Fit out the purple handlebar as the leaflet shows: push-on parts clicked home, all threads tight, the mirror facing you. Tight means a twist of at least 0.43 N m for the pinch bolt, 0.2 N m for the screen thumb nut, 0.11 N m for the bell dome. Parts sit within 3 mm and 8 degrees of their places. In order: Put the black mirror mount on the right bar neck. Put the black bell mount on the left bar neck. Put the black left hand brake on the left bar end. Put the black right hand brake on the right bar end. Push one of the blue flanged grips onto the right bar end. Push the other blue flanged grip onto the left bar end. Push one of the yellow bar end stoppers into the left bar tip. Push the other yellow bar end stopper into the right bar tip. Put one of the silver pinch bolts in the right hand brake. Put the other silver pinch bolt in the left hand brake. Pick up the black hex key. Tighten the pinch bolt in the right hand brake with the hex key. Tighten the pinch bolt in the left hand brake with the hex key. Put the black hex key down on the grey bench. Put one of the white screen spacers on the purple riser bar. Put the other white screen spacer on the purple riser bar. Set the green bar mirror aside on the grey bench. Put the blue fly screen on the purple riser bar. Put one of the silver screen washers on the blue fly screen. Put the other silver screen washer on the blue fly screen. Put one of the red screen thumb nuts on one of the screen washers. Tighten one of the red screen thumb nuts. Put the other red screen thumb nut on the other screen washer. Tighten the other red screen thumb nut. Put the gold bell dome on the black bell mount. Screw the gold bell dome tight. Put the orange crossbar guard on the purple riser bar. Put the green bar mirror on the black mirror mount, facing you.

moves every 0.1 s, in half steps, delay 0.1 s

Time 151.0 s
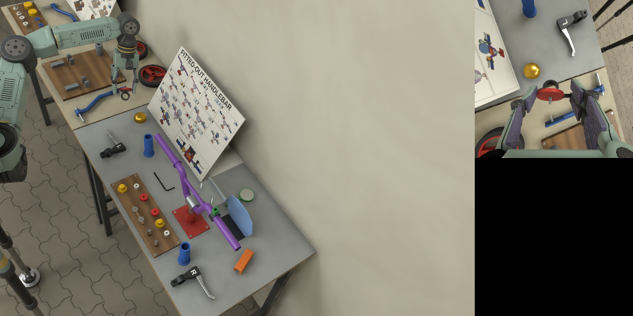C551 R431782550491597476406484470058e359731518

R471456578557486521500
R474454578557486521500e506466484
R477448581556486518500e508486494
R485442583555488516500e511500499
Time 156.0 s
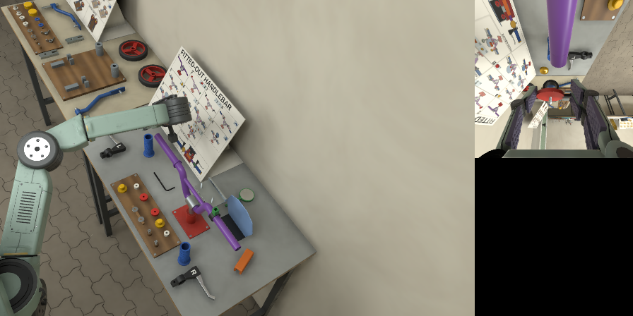C551 R467758486464576553417500444058e408719416

B495478500
B496481500
B497485500
B498489500
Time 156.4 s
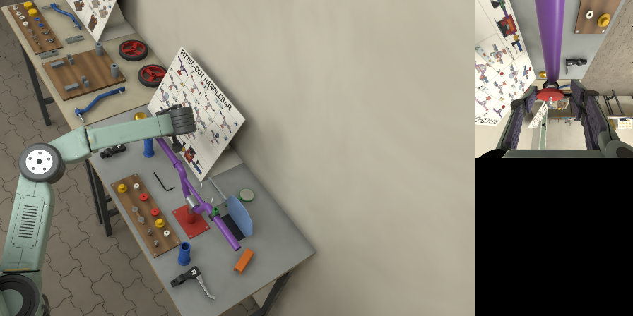C551 R471758478464576553417500444058e411719407

B498492500
hold
hold
hold
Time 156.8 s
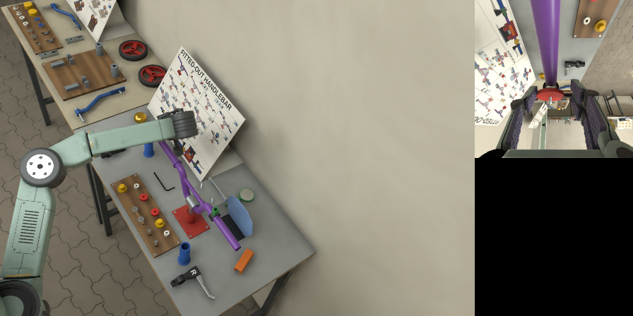C551 R472758475464576553417500444058e413719404

R502506501
R503508500
R503508500
R502506501
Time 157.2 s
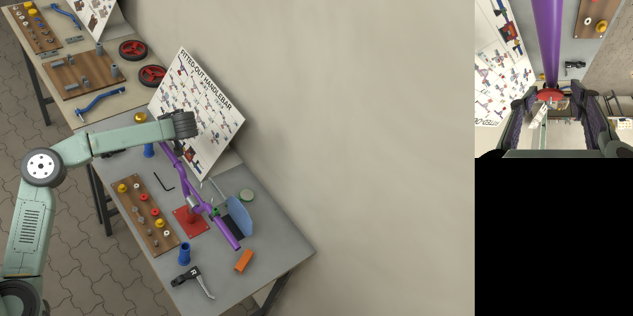C551 R472759475464577553417500444058e413720404

hold
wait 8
R500498500
hold
R498498499
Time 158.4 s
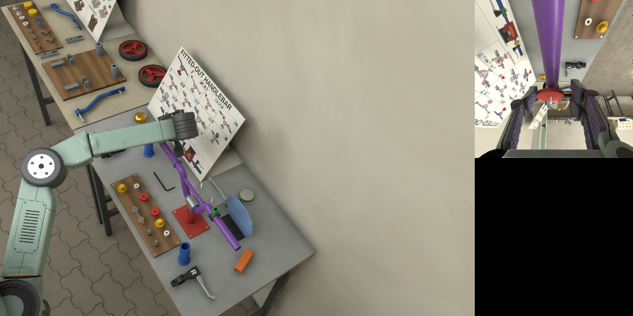C551 R472759476464577553417500444058e413720404

hold
hold
R500500497500498500500
R501500493
